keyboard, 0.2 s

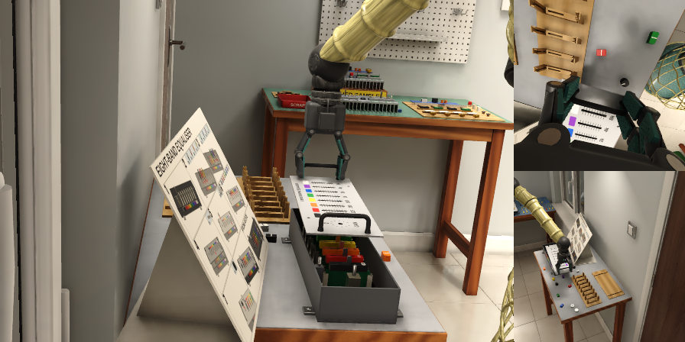R 167 408 1460, 1 99 -11, 100 -1 3, 74. Camera 517, 2 28 96, 100 -7 0

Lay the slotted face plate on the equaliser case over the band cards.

> a1 f1 s44 q1
